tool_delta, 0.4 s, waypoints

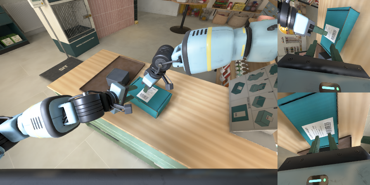R 47 410 369, -21 96 17, -64 -1 -77, 28. L -28 362 300, 55 49 68, -31 87 -37, 44. Base. Head 0 50. Camera 539, 0 77 64, 100 0 0

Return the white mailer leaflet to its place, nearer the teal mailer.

R556459431501490525500 L488496494500500500506 B500500500 E501500
